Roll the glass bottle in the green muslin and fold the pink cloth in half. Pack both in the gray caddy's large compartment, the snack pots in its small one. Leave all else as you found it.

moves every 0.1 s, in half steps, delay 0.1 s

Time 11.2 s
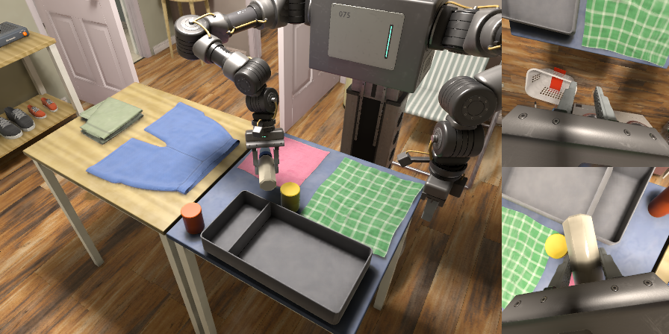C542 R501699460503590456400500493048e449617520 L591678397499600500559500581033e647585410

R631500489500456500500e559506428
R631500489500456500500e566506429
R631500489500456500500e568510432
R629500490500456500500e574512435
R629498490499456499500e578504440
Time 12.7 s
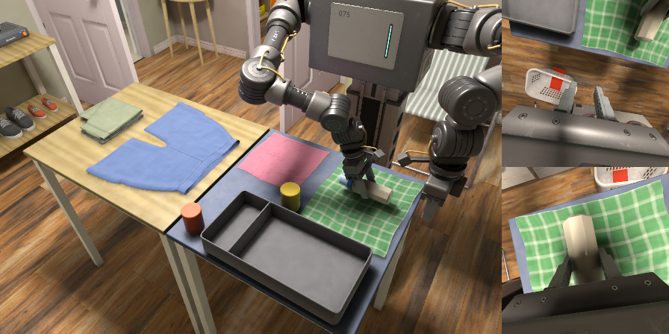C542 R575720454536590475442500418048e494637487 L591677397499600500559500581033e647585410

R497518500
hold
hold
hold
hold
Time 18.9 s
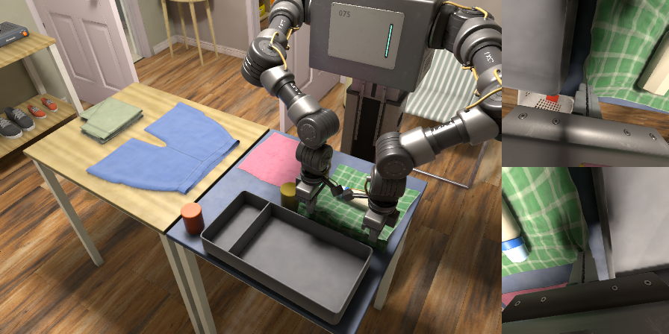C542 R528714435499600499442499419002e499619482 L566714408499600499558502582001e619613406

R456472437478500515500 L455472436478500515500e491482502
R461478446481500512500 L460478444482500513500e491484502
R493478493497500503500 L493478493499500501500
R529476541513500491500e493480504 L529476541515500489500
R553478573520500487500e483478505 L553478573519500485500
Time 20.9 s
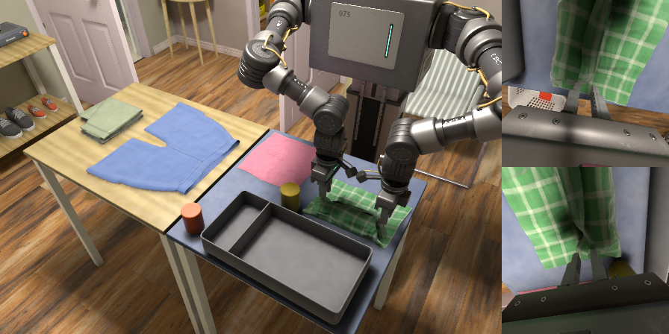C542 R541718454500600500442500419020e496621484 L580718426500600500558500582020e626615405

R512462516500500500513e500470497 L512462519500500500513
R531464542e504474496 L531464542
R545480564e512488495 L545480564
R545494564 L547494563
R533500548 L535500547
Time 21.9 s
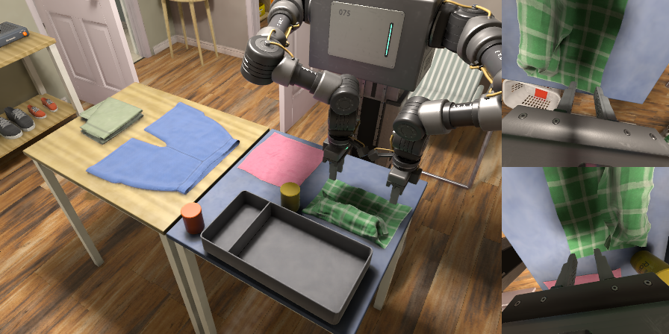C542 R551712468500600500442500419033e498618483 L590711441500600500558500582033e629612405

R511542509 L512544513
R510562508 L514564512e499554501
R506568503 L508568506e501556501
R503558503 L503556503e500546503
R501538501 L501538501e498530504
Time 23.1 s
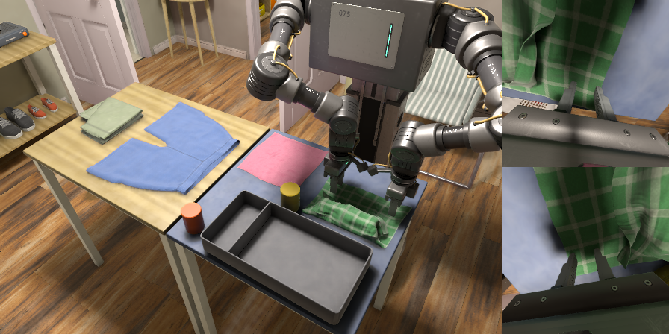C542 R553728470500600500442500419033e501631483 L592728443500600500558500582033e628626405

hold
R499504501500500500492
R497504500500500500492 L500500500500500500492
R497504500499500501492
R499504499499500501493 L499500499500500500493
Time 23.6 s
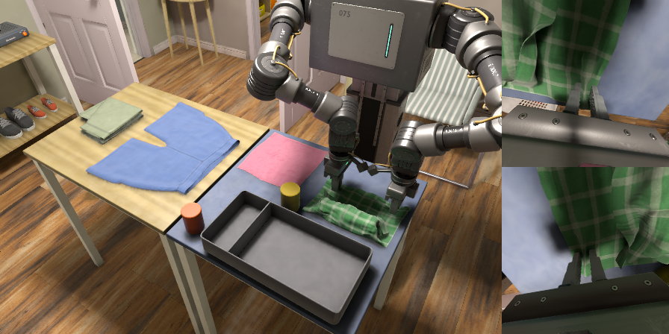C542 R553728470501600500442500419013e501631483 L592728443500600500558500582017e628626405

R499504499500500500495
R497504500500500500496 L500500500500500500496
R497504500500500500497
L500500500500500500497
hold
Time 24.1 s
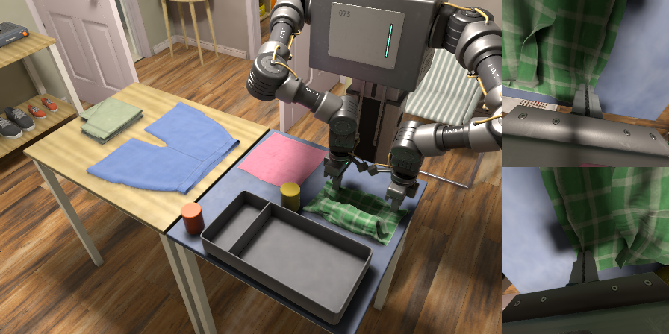C542 R553728470501600500442500418002e501631483 L592728443500600500558500582002e628626405

hold
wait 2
R492484491 L492482491
R484464479 L484460479
R476442468 L476440468
R469432460 L469432460
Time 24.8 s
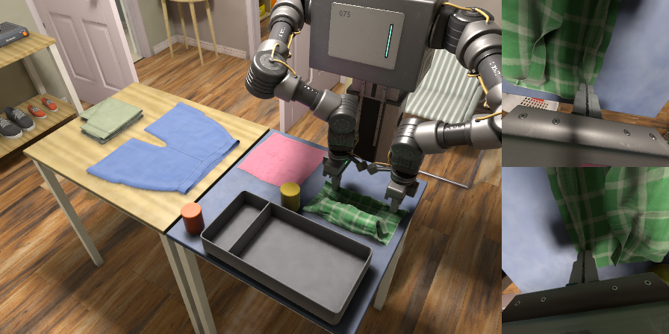C542 R552725467500600500442500418002e500628483 L591724441500600500558500582002e628622405

R457434450e477442502 L456436448
R446452441e479450503 L448452440
R444476432 L445476434
R445496431 L446496432
R453510437 L453512437e477504502
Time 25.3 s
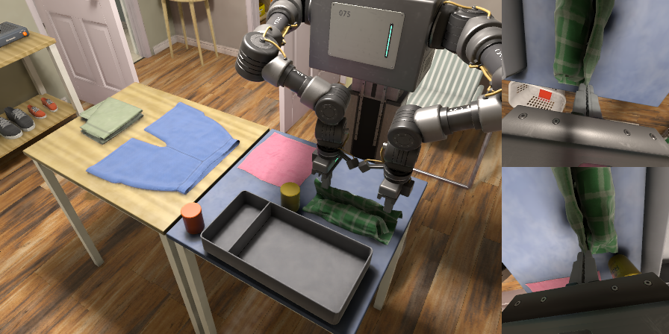C542 R540711454500600500442500418002e494616484 L580711427500600500558499582002e627610405

R461518446 L460518444499500501500e473504503
R469520458 L469520455
R476520468499500501518 L476520468499500501518
R487514482 L487514482
hold
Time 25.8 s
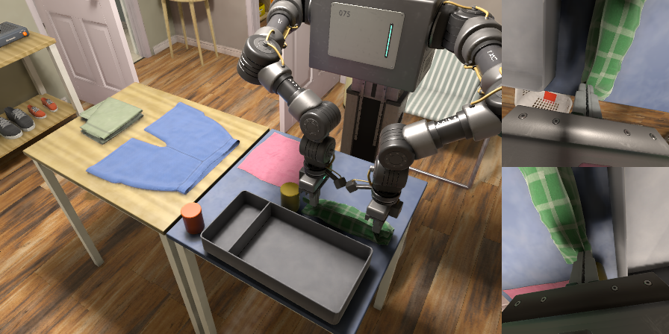C542 R531715441500600500442500418002e496618483 L570715414500600500558500582002e621612406

hold
hold
hold
hold
R499500499
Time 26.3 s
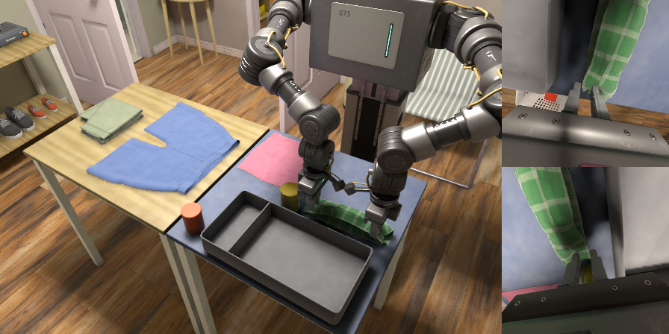C542 R530716440500600500442500418020e497619483 L569715413500600500558500582020e620613406

R497492497 L500492497
R493478493 L495476491
R489456494500500500513 L486456494500500500513
R486434505 L480436508
R473434530 L470436535
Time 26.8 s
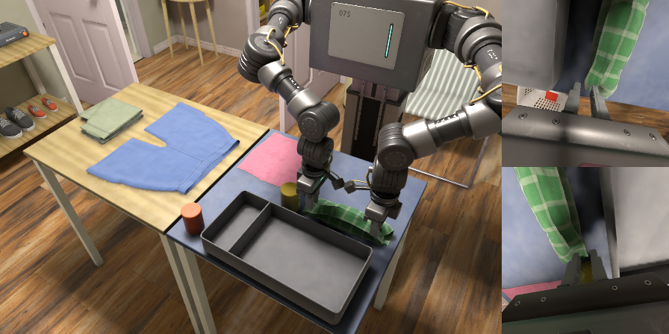C542 R529711439500600500442500418021e496616483 L568711412500600500558500582024e620610406

R453460567e420460537 L453460567
R436486591 L435486592e423490519
R432498597 L428498599e410500526
R432502597 L428500599e405504532
R435502598 L432502597e403508539
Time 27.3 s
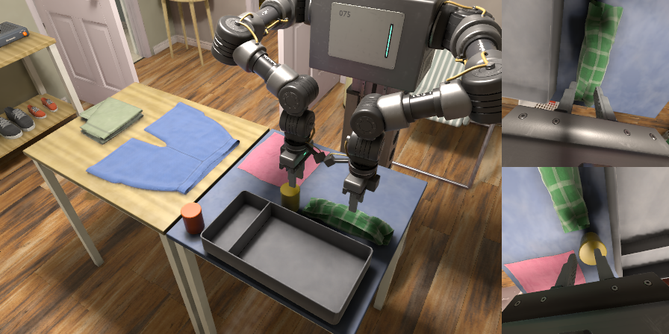C542 R517702455500600499442499418033e477607493 L555702429500600500558500582033e606605410

R436500599 L432500597e406508545
R435500600 L432500597e407506552
R432500600 L432500597e410508558
R433500599 L429498597
R435500598 L432500597
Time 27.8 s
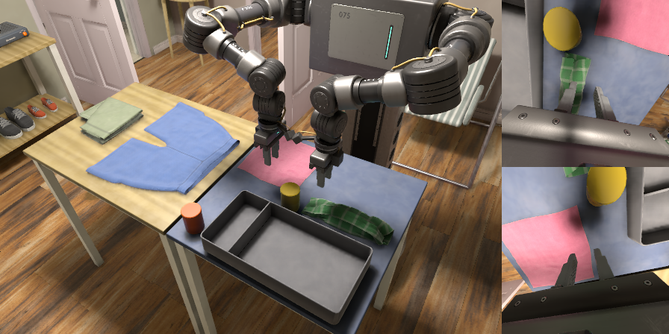C542 R500702481500600499442499418033e455606513 L537702454500600500558500582033e581606422

R438500595 L435500595
R445500582500502500500 L442500582
R457500563e466496572 L456500565
R474500540 L473500538
L489500515
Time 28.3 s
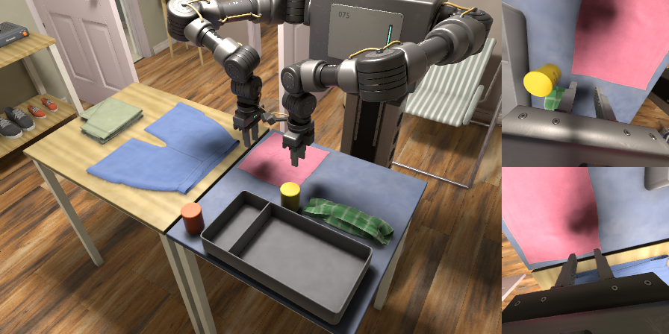C542 R485702503500600499441499419033e441607536 L521702477500600500558500582033e563609439

R501500501
hold
R500500500 L501498499500502500500
hold
hold
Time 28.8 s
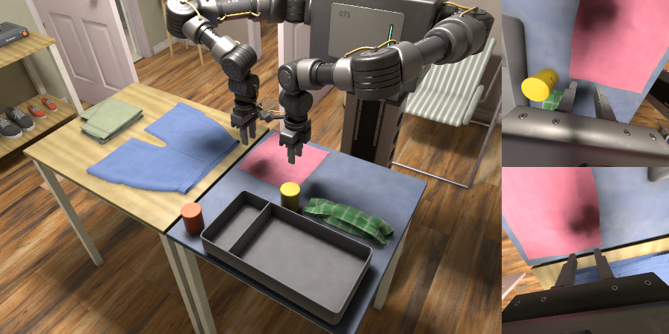C542 R483702505500600499442500419033e440606538 L520702479500600500558500581033e561609441

R491508487 L491508484
R481518474 L482518471
R479538471501502501500 L477536466500502500500
R483554478 L481554474
R491568490 L489568485
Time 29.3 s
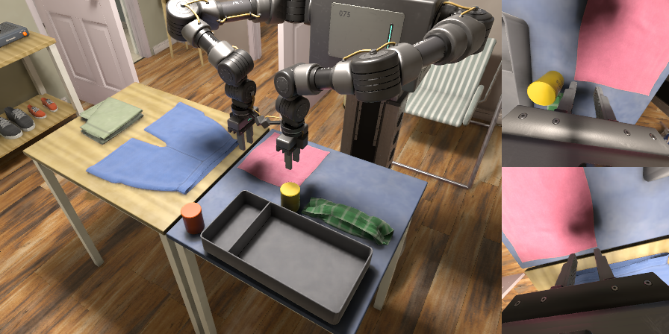C542 R480706501500600500441500419033e440609537 L517706474500600500559500581033e561611441

R497572497 L496572496e495546510
R501568499 L500570500
R500562500 L501564501
R500546500 L501548501
R500532500 L500532500
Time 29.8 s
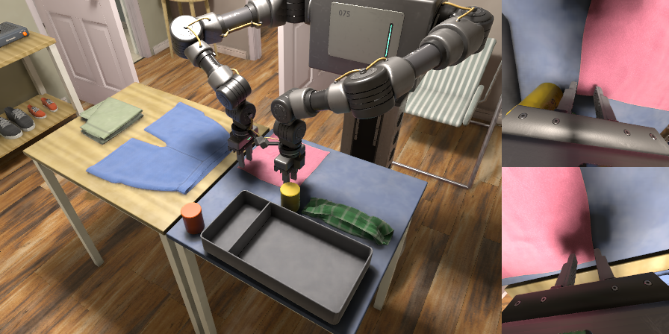C542 R479724500500600500441500419033e442622535 L516724473500600500559500580033e559624443

R500516500 L501516499e504520499
hold
hold
hold
R501502501 L500504500
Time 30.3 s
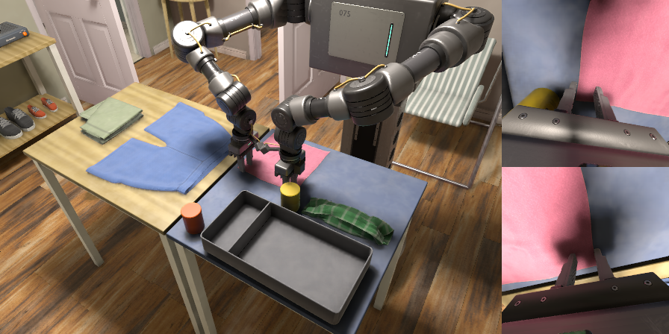C542 R479728500499600500441499419033e442625535 L516728473500600500559500581033e560628444

R501502501499500499492 L500504500500500500492
hold
hold
R500502500501500499492
Re503492492 L500504497499500501492
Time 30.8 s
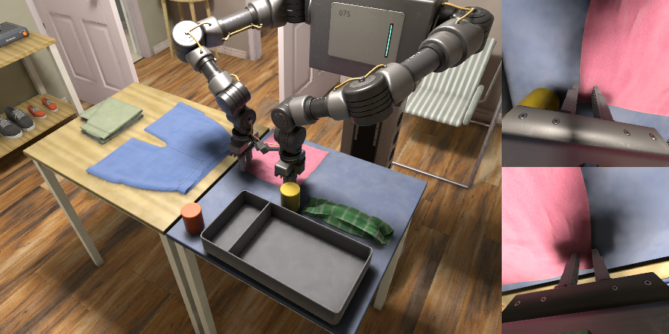C542 R479728500500600499441499419018e442625535 L516728473500600500559500581025e560628444

R499502499500500500493
L500504497500500500493
R500502500500502500496
L500504497500500500496
R500502500500500500497
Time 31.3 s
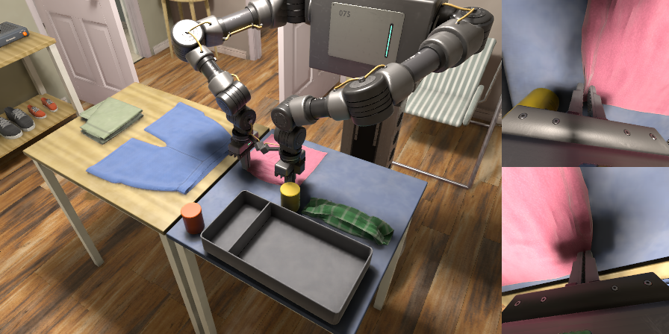C542 R479728500500600499440500420003e442624534 L516728473500600500559499581003e560628444

L500504497499500501497
hold
hold
hold
R497478497 L499480496500498500500
R495450494501498499500 L497454494
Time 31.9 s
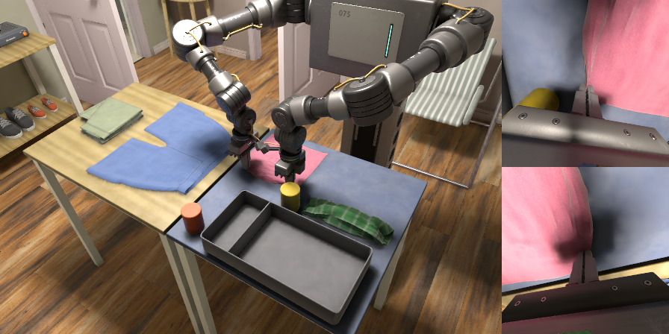C542 R479728500500600499441499419002e442624534 L516728473500600500559500581002e560628444

R493420493501496501500 L497422494500496500500
R495402491501494501500 L502402496500496500500
R493394490 L500392497500494500500e508422488
R492392488501496499500 L497392494e504404499
R492394488500496500500 L496394493500496497500e507402502
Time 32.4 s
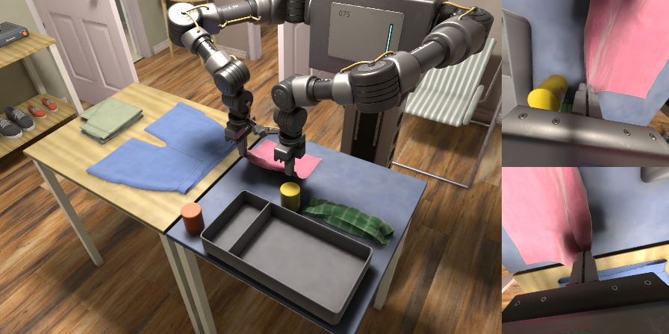C542 R478708498500600499444499417002e441610536 L515708472499600500556501583002e562614440

R493394490 L495392491e511412503
R495394491e513410515 L495392491e515408508
R496398493e519406515 L498400491500500500500e516406515
R501422501e515430516 L503424500e514430512
R511458515e506466513 L511458515e510466505
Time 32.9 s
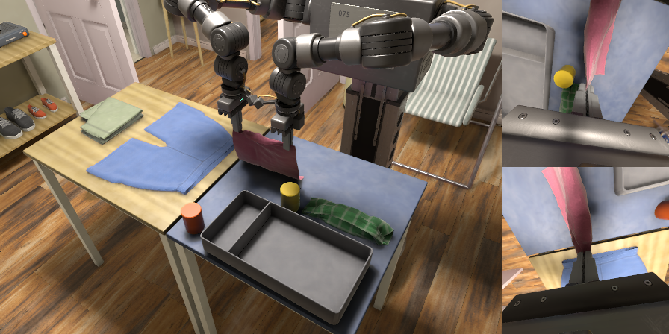C542 R476680495500600499445499417002e443588541 L514680470500600500555500583002e565590442

R520508531503500497500e498502507 L521508532501500499500e500504500
R528546545506500497500 L529546544503500497500
R534562553510500493500 L534562553510500493500
R536556554515500489500 L536556554515500489500
R536552554519500488500 L537554553518500487500
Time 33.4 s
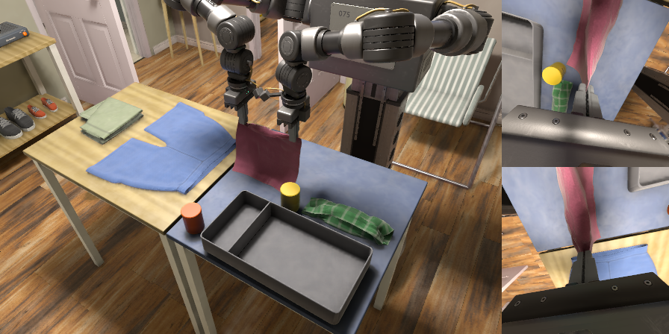C542 R482682504502600503445504417002e442589542 L520683478502600503555496583002e564591442

R537554555519500488500 L537554555519500488500
R536554554519500488500 L537552555519500488500
R534552553518500487500 L537550553519500488500
R532544547515500489500 L532544547516500488500
R524534538512500492500 L525536537513500491500
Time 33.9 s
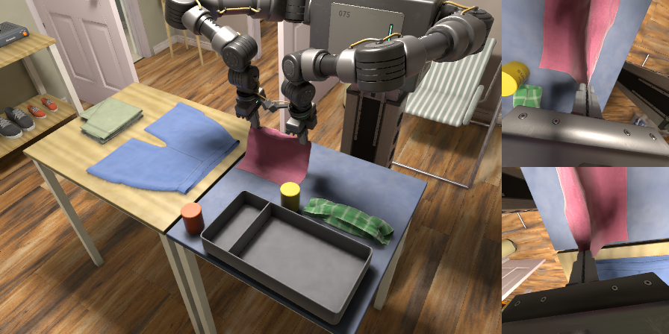C542 R491696517513597519446523419002e441601539 L529696492512597519554477581002e562606440

R513518520507500496500 L515520522
hold
R503500500
hold
R497500497 L499500496
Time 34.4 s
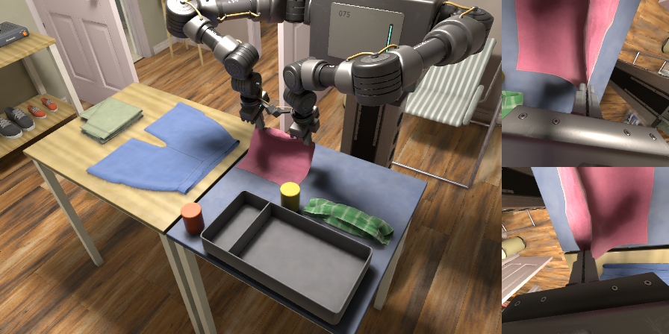C542 R494701522516596524447529420002e440606538 L532701497516596524553471580002e562612440

R485502481 L487502480
R473504465 L473506462499500501500
R465518456490502507500 L464518452488502508500
R464532454478504517500 L460532447478504515500
R468542459471506521500 L461542449472506520500
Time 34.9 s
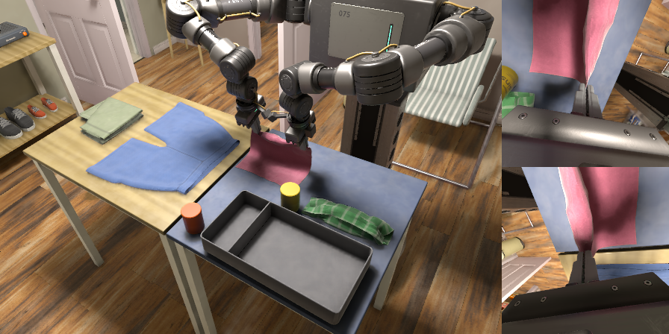C542 R490702516515596521446526420002e440606538 L528703491514597522554474580002e562611440

R472546463471508521500 L465546453471506521500
R476548468477506516500 L472548461477506516500
R480548472485504511500 L477548469485504511500
R483550478 L483550475
R487550482497500503500 L487550482
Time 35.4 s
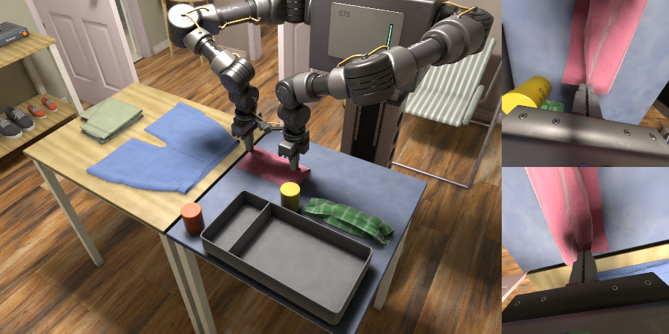C542 R483714507501600501440501420002e440615538 L519715480501600501560499580002e559615444

R489546485 L489546485
R491540490499500501531 L492540488499500501531
R495524494 L496524493
hold
L500500500
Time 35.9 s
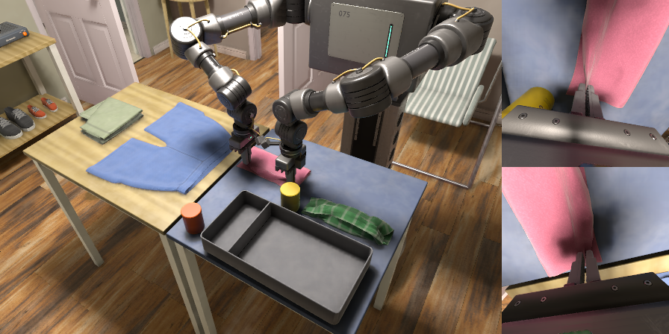C542 R480725504500600500440500420013e441623537 L517726476500600500560500580011e558623445

hold
R500500500
hold
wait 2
R501482499e499482499 L500478500
R503462500e500468497 L503456503
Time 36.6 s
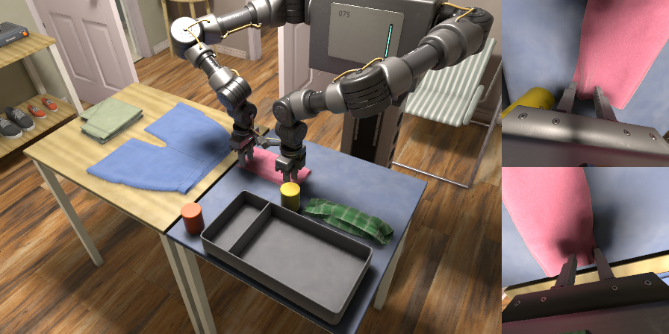C542 R480725504500600500440500420033e441623537 L517726476500600500560500580033e558623445

R508442506e496452501 L508438515501500501500
R516436518 L520434533503500503500
R535454536 L533454560504500507500
R550480552 L545482578507500510500
R547498549 L542500573508502509500
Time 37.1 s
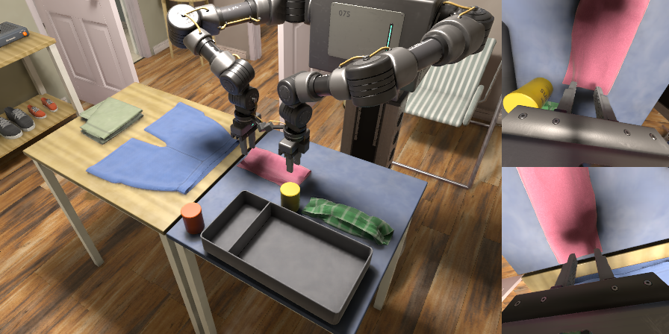C542 R484713507500600499440499420033e440614537 L520712483497600502560501580033e560615443

R534502534 L530502551505502506500
R518502516 L516502526504500502500
L504500510503500500500
hold
hold
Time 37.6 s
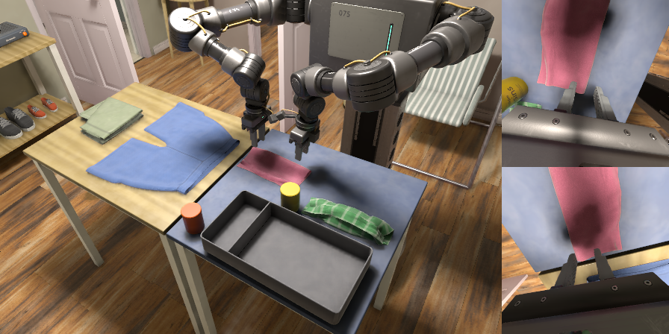C542 R491713515500600500440499420033e441615535 L527712494492599506560500580033e560617442

R511514517 L499520499
R520530533 L497542500
R517552531 L499560501
R508566515 L499562501
R501562504e504550504 L500552500
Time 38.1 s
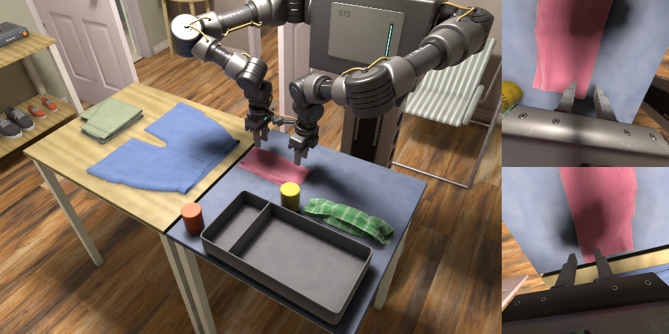C542 R494719519500600500440500420033e442622535 L526720494492599506560500580033e560623443

R500542500 L501534499
R501520499 L501518499
hold
hold
hold
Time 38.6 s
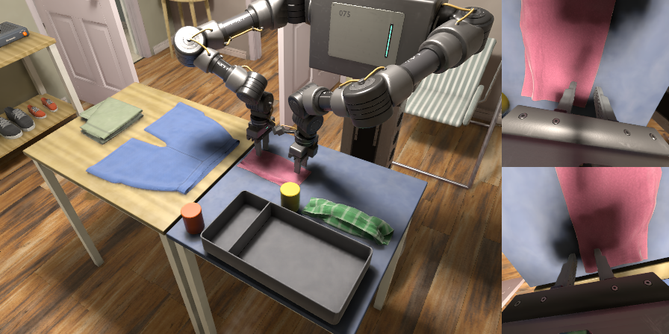C542 R494728520499600499440499420033e442629535 L526727494492599506560500580033e560630444

R500504500
R500504500501502499492 L500504500500500500492
hold
R500506500501500499492
R501506501501500499492 L500504500501500499492
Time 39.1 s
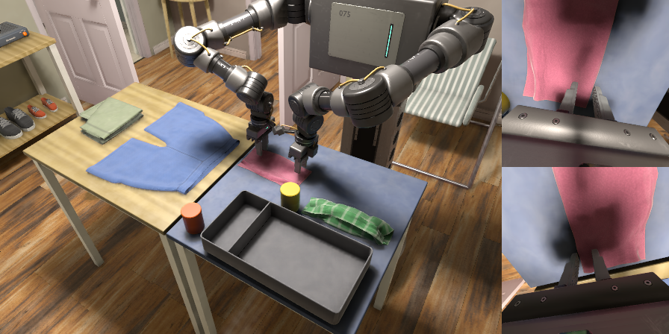C542 R494728520499600500440499420025e442629535 L526727494491599505560501580025e560630444

R501504501501500499492
R500506500501500499492 L501504501501500499493
R497506500500500500494
L500504500501500499496
R497508500500500500497
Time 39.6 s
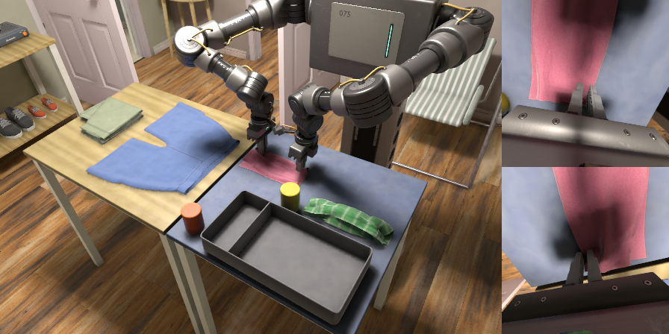C542 R494728520500600500440500420008e442629535 L526727494492599506560501580011e560630444

L500504500500498500497
hold
hold
R496508501501500499497
hold
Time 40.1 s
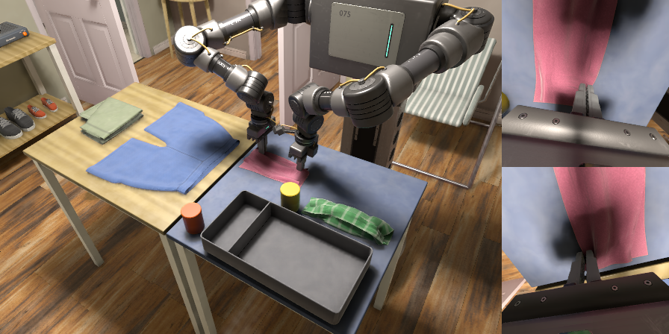C542 R494727520500600499440499420006e442629535 L526727494491599506560501580002e560630444

hold
hold
R497488500504500499497 L502480496503500497500
R499460496507500499500 L503454492506500495500
R502426487509500495500 L505424485509500492500e513438472
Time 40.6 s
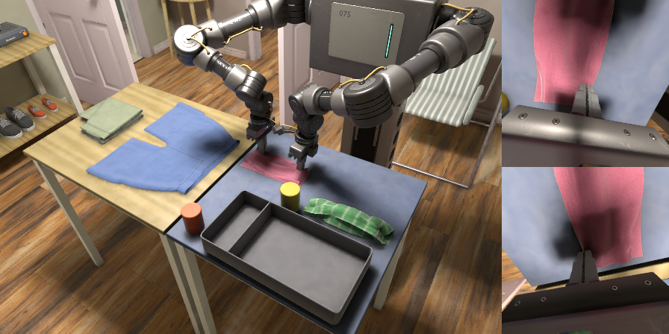C542 R494726519501600500440501420002e442628536 L526726494492599507560500580002e560629444

R505402485512498492500 L509404483510500491500
R505390485513498491500e503400497 L509392483510498491500
R505390485515498492500e506398497 L508390485512498489500
R504390483513498491500e508402506 L506390483512498489500
R502392482513498491500e512408510 L508392482512498489500
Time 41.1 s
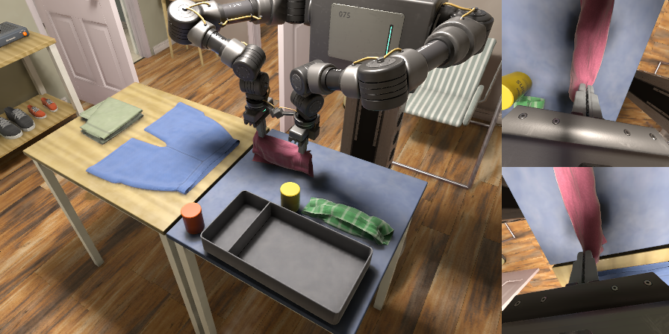C542 R495703515508599509441512420002e442607534 L527702491498599516559488580002e565611436

R503394473513498491500 L508398471512498489500
R505404458512498492500 L509406457510498491500
R506430427504498499500 L508434425503500497500
R506462397495498507500 L509464397493500504500
R506486379488498511500 L510490377487498506500
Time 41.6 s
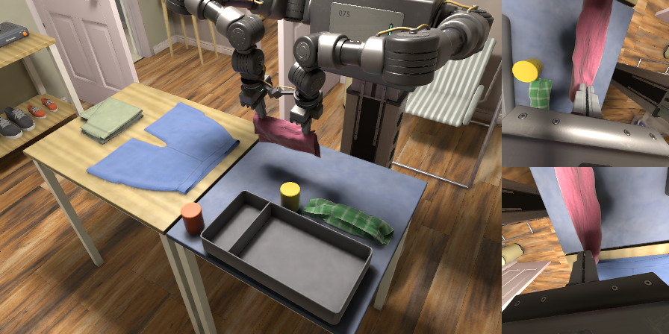C542 R496678505514598517444522420002e446587534 L529677481504597524556478580002e575595429

R506498373485500511500e549490426 L509500370484498509500
R504502374485500511500e554492426 L507504374484500509500
R503502376487498512500e557498426 L507504377484500509500
R503502376487498512500e560502429 L507504377487498509500
R503504376485500511500e564502434 L507504374487498509500
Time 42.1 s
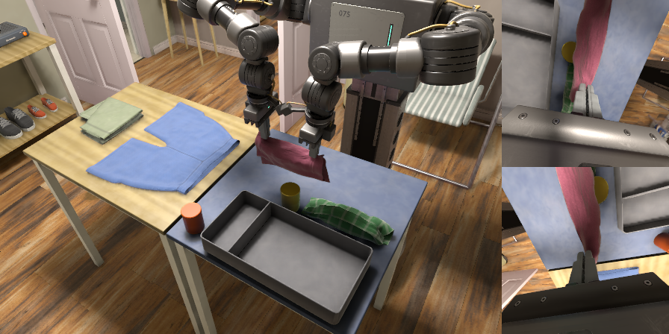C542 R498676473505600506443508418002e460585514 L531676449496599512557492582002e589591420

R503504373485500511500 L507506372484500509500
R504502374485500511500 L509506373484500509500e535496485
R504502374484498512500 L509504373484498509500e535496485
R503504376484498512500 L507504374484498509500e530504486
R501504374485500513500 L506506373483498511500e526510487
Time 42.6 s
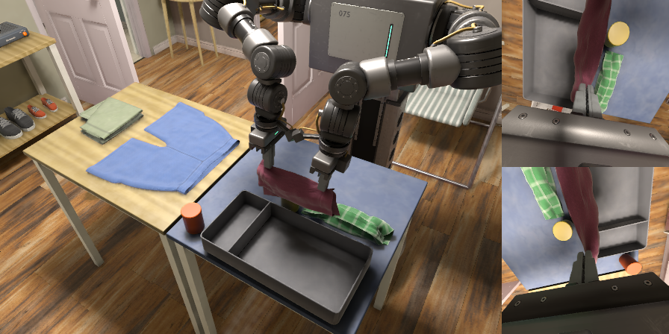C542 R499677441497600495444494418002e477587498 L532677417488599501556506582002e600590415

R501508377485500513500 L506512376483498511500e522514488
R495524394482500513500 L501528391483500511500
R487544414481500515500 L493546412481500512500
R479562438481500515500 L484564438481500512500
R475572458481500515500 L479574457481498512500
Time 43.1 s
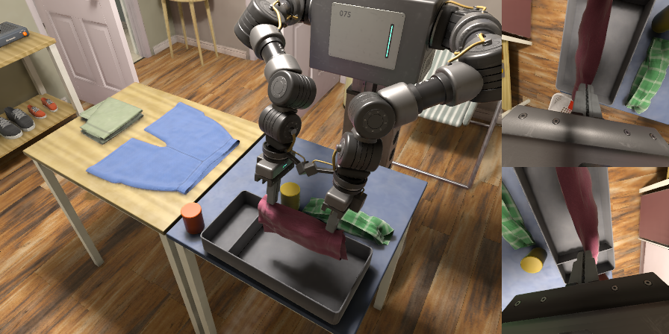C542 R500682412487597482445478419002e498597484 L533682388478597488555522581002e604595412

R477578472482500513500 L480580469481498512500
R484578482485500511500 L487580480483498511500
R501572504496500504500 L506574503494500503500e502544496
R517562528506500497500 L523566528506500495500e499530499
R526558544512500492500 L531558542510500491500
